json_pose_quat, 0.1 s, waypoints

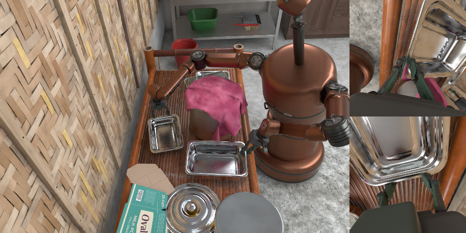R 691 -620 37, -11 -5 -99, 84 -53 -6, 79. L 564 7 95, 21 -34 -92, 63 -67 39, 18. Camera 1479 614 1468, -42 -57 -70, -75 65 -8
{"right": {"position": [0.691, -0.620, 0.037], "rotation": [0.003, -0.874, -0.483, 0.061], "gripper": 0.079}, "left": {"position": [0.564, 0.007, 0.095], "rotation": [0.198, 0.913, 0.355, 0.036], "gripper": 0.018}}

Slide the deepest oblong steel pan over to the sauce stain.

{"right": {"position": [0.690, -0.620, 0.040], "rotation": [0.003, -0.873, -0.484, 0.064]}, "left": {"position": [0.565, 0.007, 0.096], "rotation": [0.195, 0.912, 0.358, 0.033], "gripper": 0.000}}
